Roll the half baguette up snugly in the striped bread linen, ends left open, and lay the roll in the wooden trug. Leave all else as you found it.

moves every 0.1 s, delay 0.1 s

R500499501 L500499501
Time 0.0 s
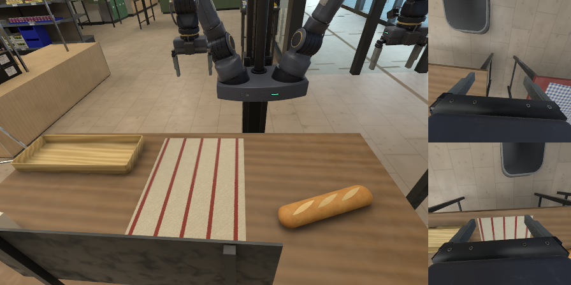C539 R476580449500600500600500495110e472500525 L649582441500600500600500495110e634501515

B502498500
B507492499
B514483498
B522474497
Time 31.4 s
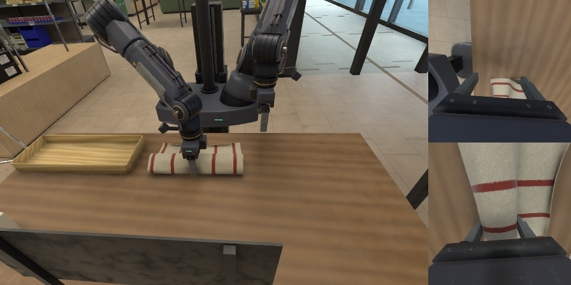C539 R476636384500600500508500600068e426526417 L533606403500600500493500400094e562500459

hold
R500499501500500500500
R500499501
hold
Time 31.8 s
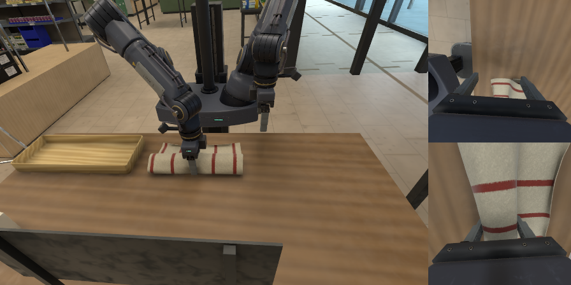C539 R476636385500600500508500600068e426526417 L533606403500600500493500400094e562500459

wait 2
R500494501
R499488501
R498477501
R497467501
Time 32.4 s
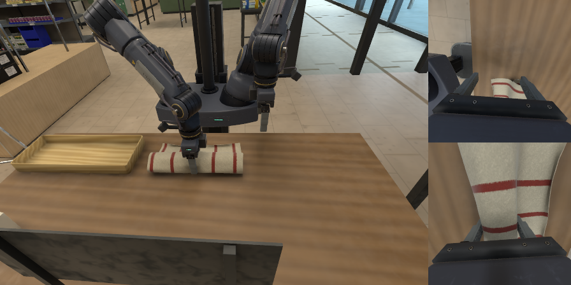C539 R475633385500600500508500600068e424524419 L533606403500600500493500400094e562500459

R494458500
R490452500
R481453501
R473457501
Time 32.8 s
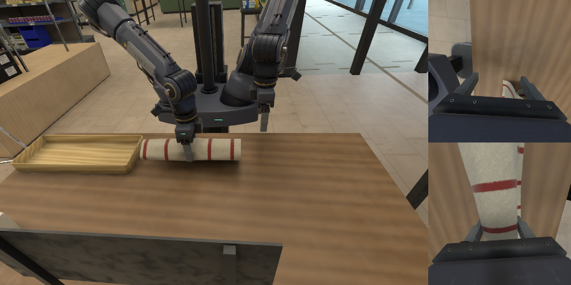C539 R472615384500600499508501600068e418516429 L533606403500600500493500400094e562500459

R462463500
R454469500
R447478500
R442486500
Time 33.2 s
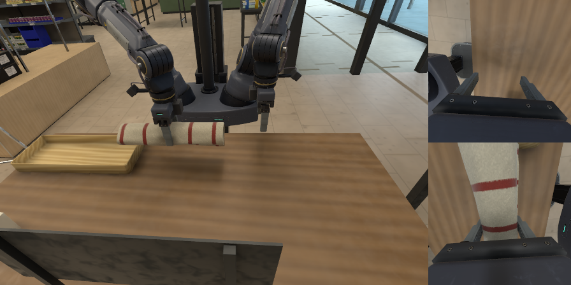C539 R459602384500600500508500600068e410511438 L533606403500600500493500400094e562500459

R441494500
R438498499
R439500500
R438500500
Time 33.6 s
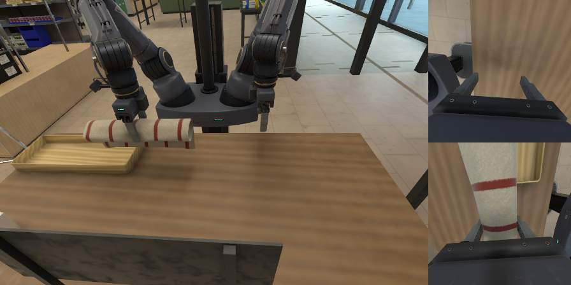C539 R431598384500600500508500600068e399508451 L533606403500600500493500400094e562500459

R439500500
R439501499
R439500499
R439500500
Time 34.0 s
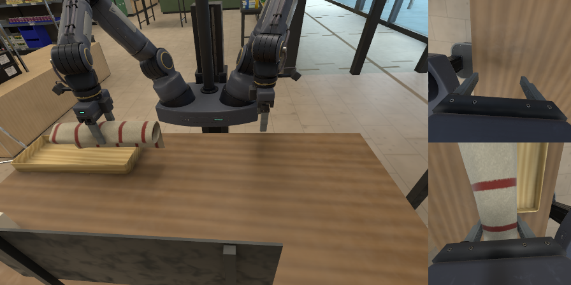C539 R405599385500600500508500600068e394509456 L533606403500600500493500400094e562500459

R440500500e484508504
R440500500
R442500499
R446500500
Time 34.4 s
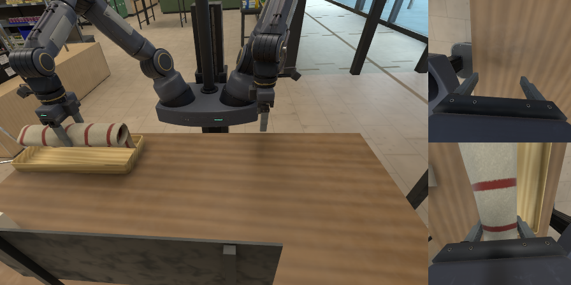C539 R379599385500600500508500600068e387513457 L533605403500600500493500400094e562500459

R460500500
R474499500
R488499500
R497499501
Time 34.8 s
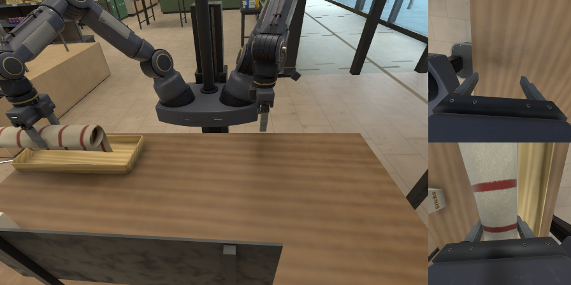C539 R364600385500600500508500600068e384515456 L533605403500600500493500400094e562500459

hold
R501498501
hold
hold
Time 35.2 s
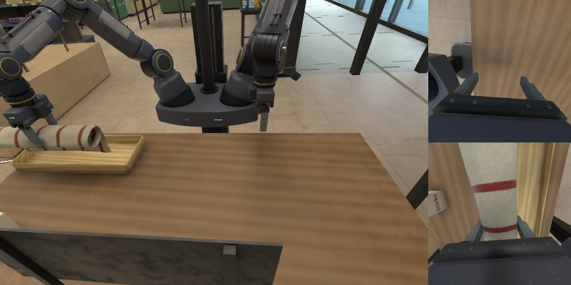C539 R363600385500600500508500600068e384515456 L533605403500600500493500400094e562500459

R501498501500499500500
hold
R501498501
hold
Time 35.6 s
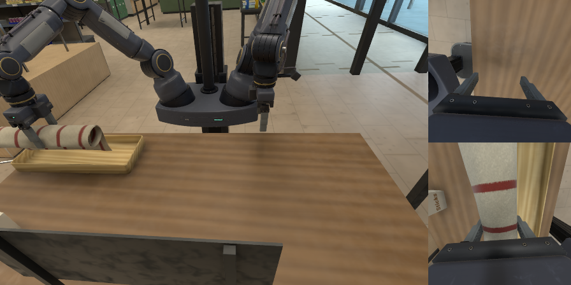C539 R363600385500600500507500600068e384515456 L533605403500600500493500400094e562500459

hold
hold
hold
hold
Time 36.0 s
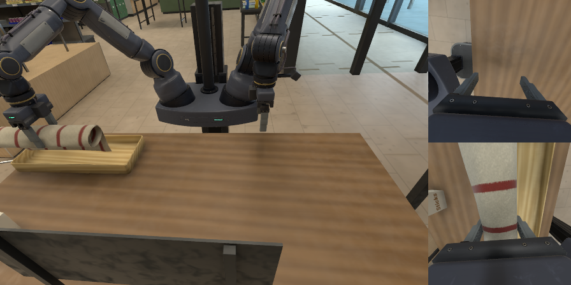C539 R363600385500600500507500600068e384515456 L533605403500600500493500400094e562500459

hold
hold
hold
hold
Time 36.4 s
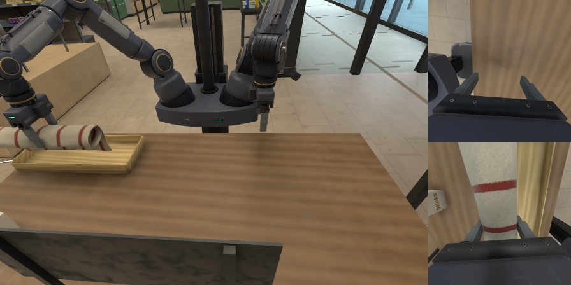C539 R363600385500600500507500600068e384515456 L533605403500600500493500400094e562500459

hold
hold
hold
hold
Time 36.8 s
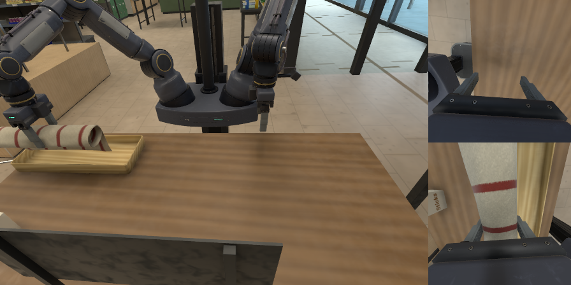C539 R363600385500600500507500600068e384515456 L533605403500600500493500400094e562500459

hold
hold
hold
hold
R501504501
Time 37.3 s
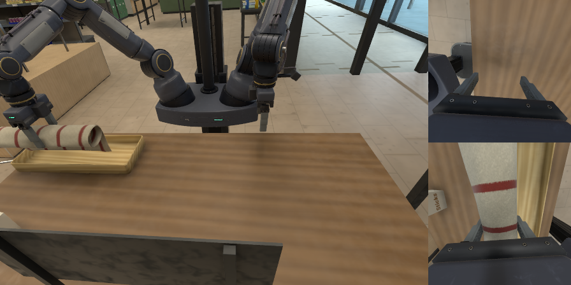C539 R363600385500600500507500600068e384515456 L533605403500600500493500400094e562500459

R502511501
R502520501500501500500
R502527503
R502529509
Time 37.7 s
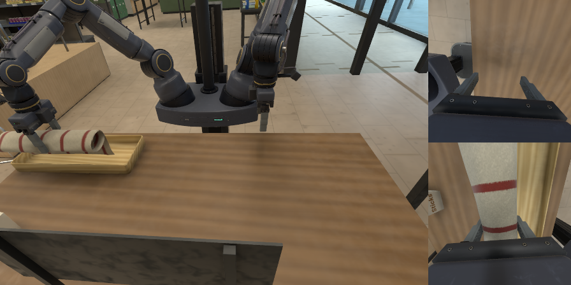C539 R364608385500600500508500600068e383517454 L533606403500600500493500400094e562500459

R501527515
R502525521
R502523525
R502521527
